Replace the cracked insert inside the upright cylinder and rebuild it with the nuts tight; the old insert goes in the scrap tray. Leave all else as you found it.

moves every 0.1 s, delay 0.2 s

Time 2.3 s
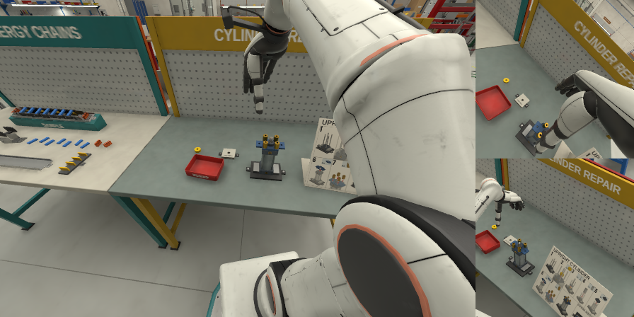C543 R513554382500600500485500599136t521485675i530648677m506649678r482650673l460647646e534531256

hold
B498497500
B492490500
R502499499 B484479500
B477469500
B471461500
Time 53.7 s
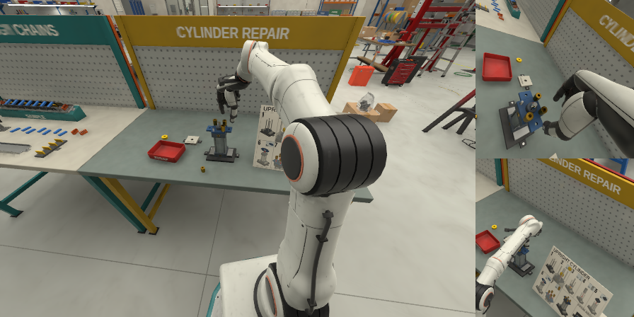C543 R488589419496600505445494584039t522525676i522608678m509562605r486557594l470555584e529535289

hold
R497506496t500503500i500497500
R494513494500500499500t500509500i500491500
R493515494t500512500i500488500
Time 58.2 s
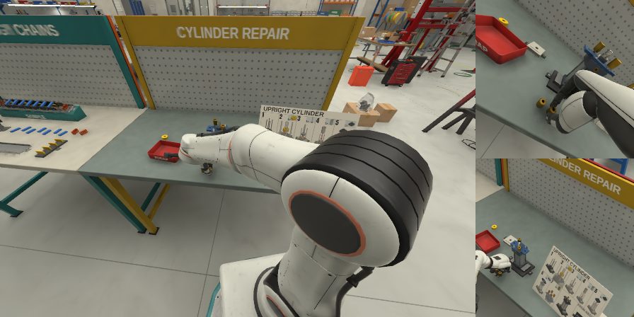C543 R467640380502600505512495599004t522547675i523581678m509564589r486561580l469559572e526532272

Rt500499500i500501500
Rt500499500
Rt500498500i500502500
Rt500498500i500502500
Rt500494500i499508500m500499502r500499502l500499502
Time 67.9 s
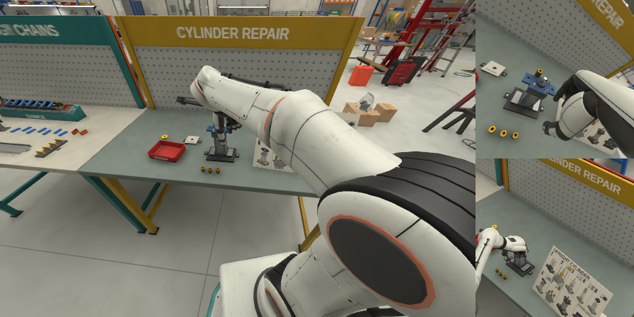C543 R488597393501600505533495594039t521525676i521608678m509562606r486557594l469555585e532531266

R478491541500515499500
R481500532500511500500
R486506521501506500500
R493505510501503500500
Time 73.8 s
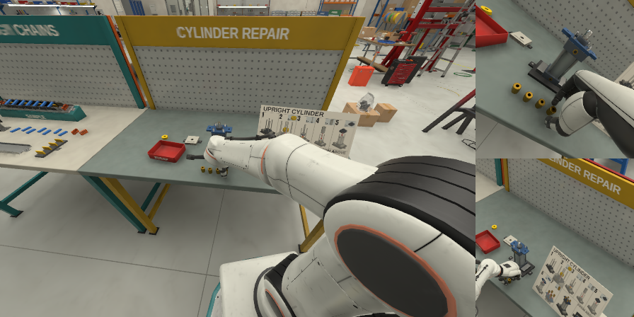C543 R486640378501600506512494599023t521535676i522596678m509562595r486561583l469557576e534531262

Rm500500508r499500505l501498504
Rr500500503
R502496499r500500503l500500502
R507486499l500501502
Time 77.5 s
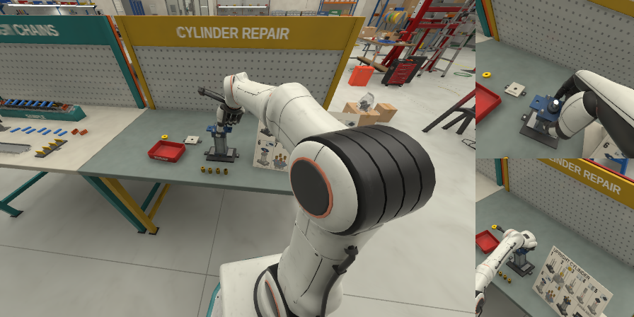C543 R479604412469595504512500599039t521525677i521608678m509562605r486557594l470556584e529532277

Rt503541489i505459488m500500495r500500496l501501496
Rt503541489r500500496
Rm500500496r500501496l500501497
Ri504459488m500500496r500501496l500501497
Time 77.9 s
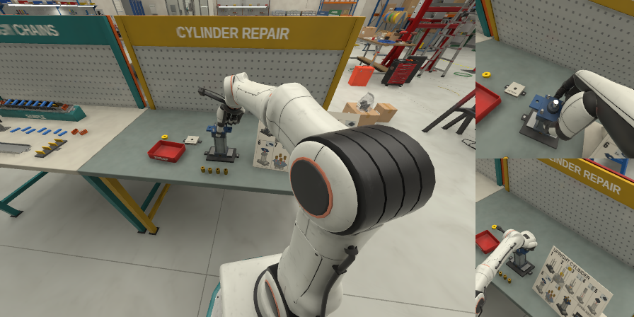C543 R479605412469595503512500599037t521527676i522607678m509562599r486557589l470556580e529532277

R501497499
R501489499t504541489m500500496r499501496l500501497
R501478499m500500496r499501496l500501497
R501469499501500500500
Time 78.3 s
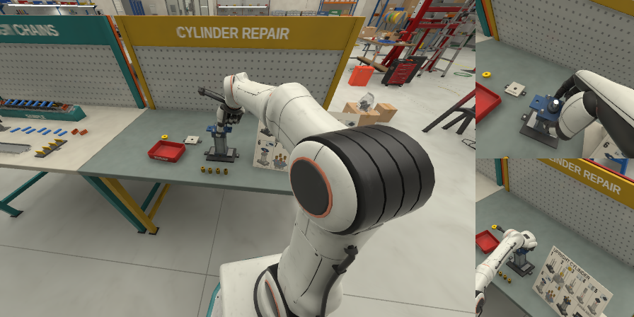C543 R479605412469595503512501599036t521527676i522607678m509562594r486558584l470558576e529532277

R501466499m500501497r500502498l500501498
R501466499
R501467499
R501468500
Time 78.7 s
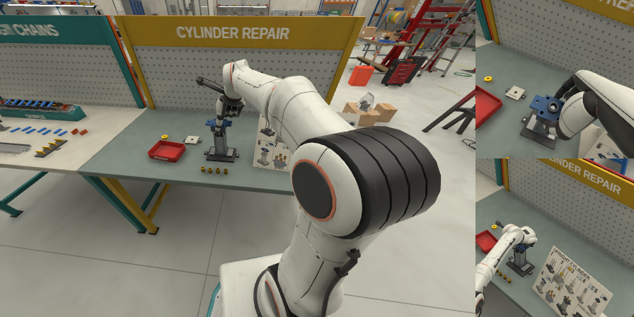C543 R479595412469595504512500599037t521527676i522607678m509562590r486559580l469559573e530532276

R501471502m500501500r499501499
R500480511
R498491522
R496507534
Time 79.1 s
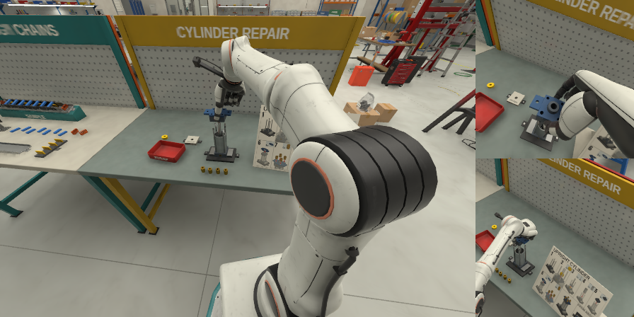C543 R479582412469595504512500599037t521527676i522607678m509563589r486560580l469559572e529532277

R496519540
R495527541
R495529540
R496532538
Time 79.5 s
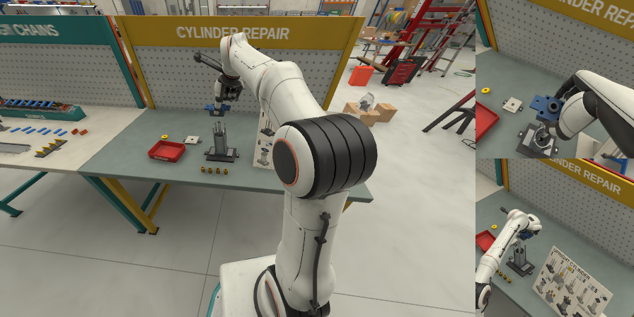C543 R478584426470595503512501599038t521527676i522607678m509564589r485561579l469559572e526536291

R497534536
R497535534
R497537533
R497539530
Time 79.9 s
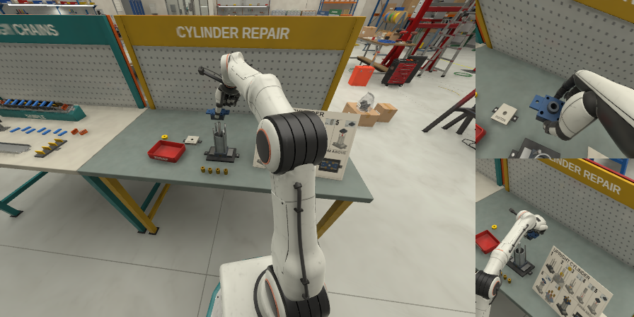C543 R476600443470595502511502599038t521527676i522607678m509564589r485561579l469559572e522543307

R497541528
R498541523
R498543519
R499538511
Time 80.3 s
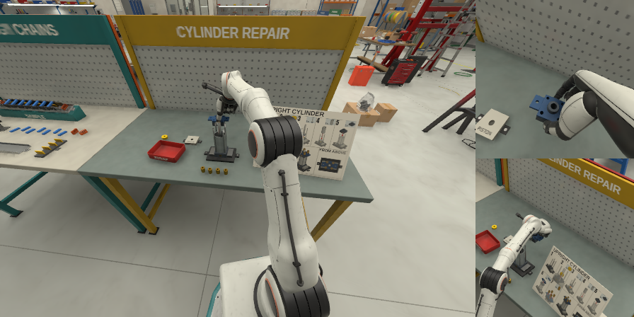C543 R474618456469595502512501599038t521527676i522607678m509564589r485561579l469559572e519553320

R500529505
R501518501
R501511499
hold
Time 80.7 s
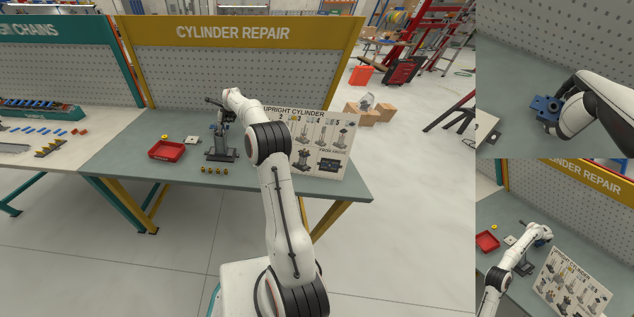C543 R473635462469595503512501599038t521527676i522607678m509564589r485561579l469559572e518560327

hold
R500498499t506541489r500501500
hold
R501498499
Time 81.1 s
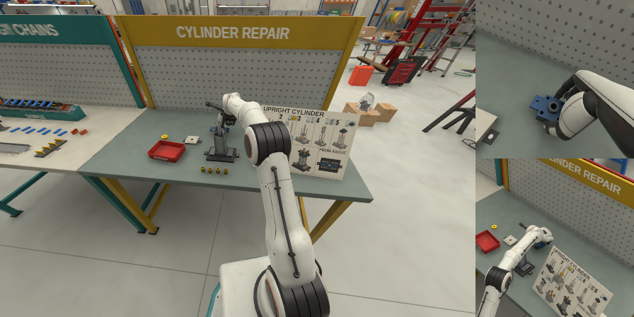C543 R473639462469595504512500599038t521527676i522607678m509564589r485561579l469559572e518560327

hold
hold
R501500499t502521496i502479496
Rt499500500i500499500
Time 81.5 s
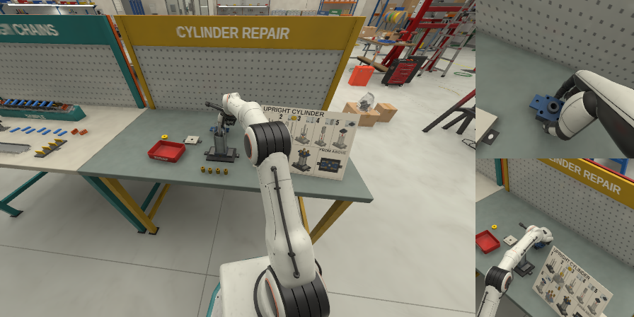C543 R473639462469595504512500599038t522526676i522607678m509564589r486561579l469559572e518560327

Rt500499500i500501500
Rt500499500i500501500
R500501499t500499500i500501500
Rt500498500i500502500
Rt499491500i500509500m500498506r500497504l501498505
R501499499t499487500i500514500m500499508r500496505
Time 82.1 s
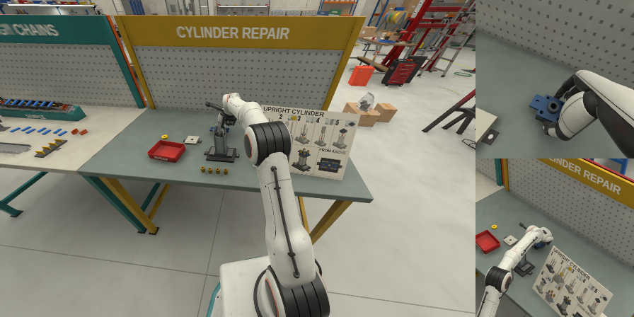C543 R473639463469595504512500599042t522523677i521609678m509564589r486561579l469559572e518560327

Rt499490500i500510500m500499508r500497509l501497508
Rt500496500i500503500m500500509r500499505l500499505
R501496499m500500508r500500504l500500504
R501486498500501500500t500501500i500498500m500500506r500500503l501500502
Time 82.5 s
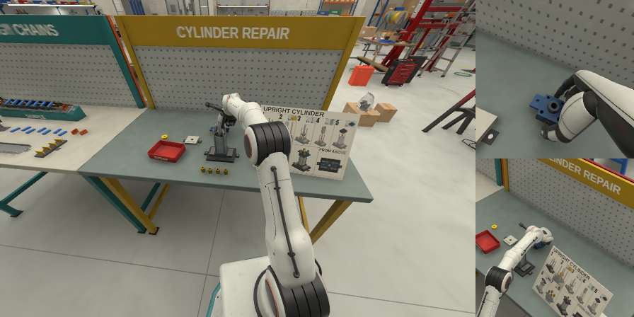C543 R473639462469595504512500599059t521512677i521622678m509563596r486557585l469557577e518560327

R501474496501503500500m500500503r500500503l501500502
R502464489502508501500r500500503l501500502
R502460482502513502500r500500503l500500502
R503460478502516502500
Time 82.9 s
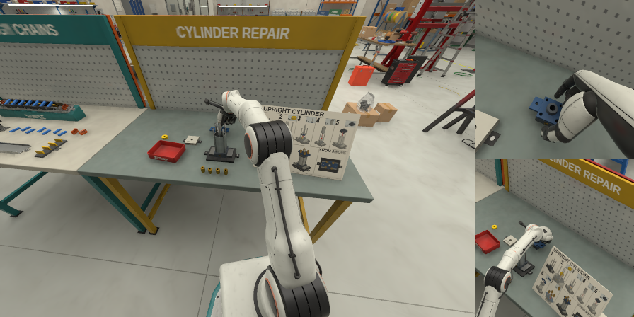C543 R473634462469595505514499599058t521512677i521620678m509562605r486557590l470556582e518558325

R503464477502518501500r500500502l500499501
R503468476502518501500l501499501
R502470477502518501500t500503500i500497500
R503472477502518502500t500505500i500495500r500500499l501500500
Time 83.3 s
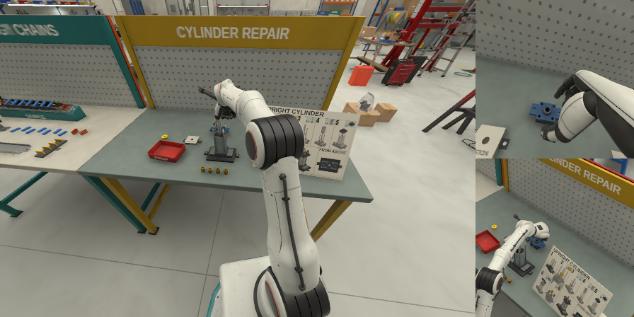C543 R474617454468593516537497593057t521513677i521620678m509562605r486557593l469556584e518548313

R502474476502518501500t501518499i501482499m500500497r500500497l500501497
R502475476502518501500t500504500i500496500m500499500r500500499l500500499
R502476477502517501500t500497500i500504500m500500501r500500501l500500501
R502478478502517501500m500500502
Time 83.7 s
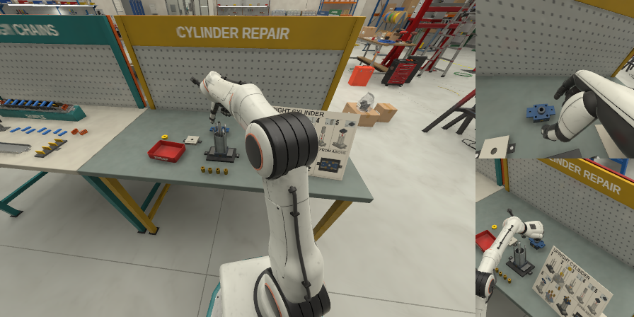C543 R475605445471591529561494579047t521519677i522613678m509562604r486557593l470556584e517541302

R502479477502518502500
R502481477502518502500
R502481477501518502500t500502500i500498500
R501484477501518502500
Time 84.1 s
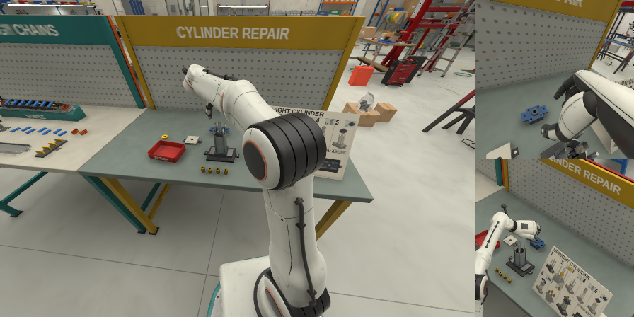C543 R476595436477589540580493560052t522516677i522617678m509562605r486557594l470556585e516539295

R501485478502518501500
R501487478502518501500
R501489478501518502500
R502493478501518502500
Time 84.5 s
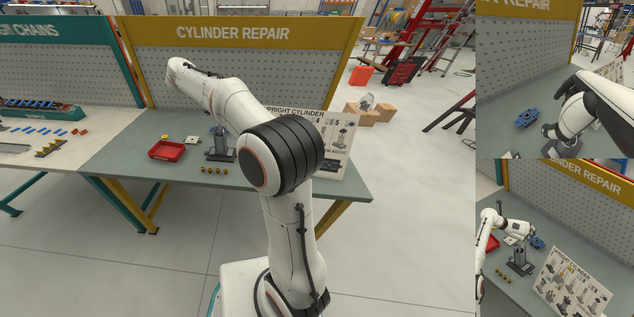C543 R477587427486586549593494536049t521518677i522615678m509562605r486557594l470556585e514538293

R502497478502518502500
R501503479502518502500
R501511480502517502500
R501528484501514501500
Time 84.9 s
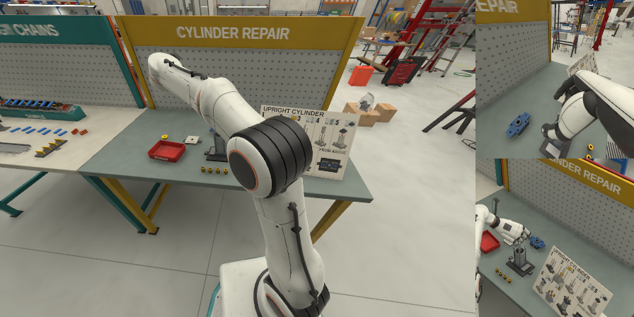C543 R478583418497584555599497510049t521518677i522615678m509562605r486557594l470556585e510539293

R502542489500510500500
R502550494
R501548497
R501539498
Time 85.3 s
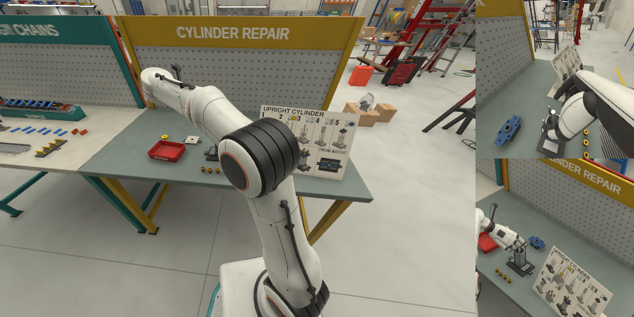C543 R478594411507582557599499489049t521518677i522615678m509562605r486557594l470556585e507541295

R502525499500500501500
R502512498
hold
hold
